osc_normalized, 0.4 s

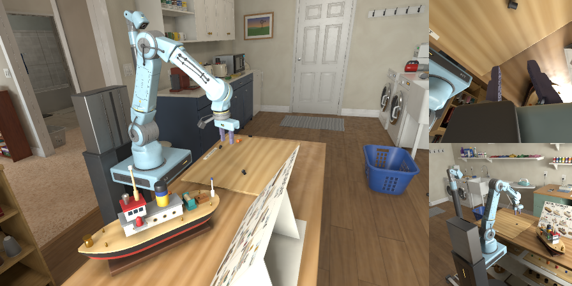R 478 0 1028, 3 4 -100, 91 -41 1, 39. Base. Camera 840 -836 1390, -40 83 -39, 91 41 -6

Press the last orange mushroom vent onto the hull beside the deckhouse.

[-0.154, 0.599, -0.100, 0.190, -0.076, 0.075, -0.09, 0.000, 0.000, 0.000]
